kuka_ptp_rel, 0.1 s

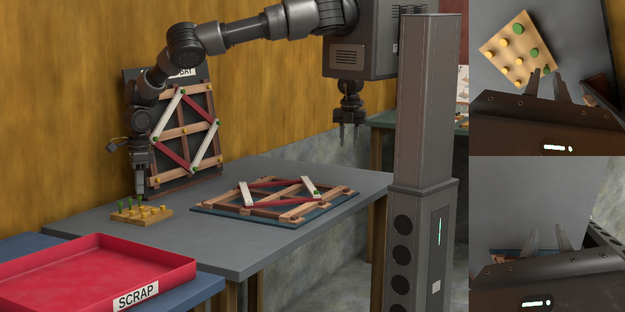R joints 76 29 -120 132 -69 -33 75, 300 -220 933, 0 0 -100, -91 -42 0, 33. L joints 75 47 -122 58 -48 12 -15, 521 543 873, 0 0 -100, 84 -54 0, 26. Torso joints 904. Base. Camera -1155 1900 1432, 67 -71 -21, -73 -69 0

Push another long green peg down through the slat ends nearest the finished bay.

L: PTP_REL {A1 -0.74, A2 -0.57, A3 0.03, A4 -1.10, A5 0.47, A6 0.36, A7 -0.14}
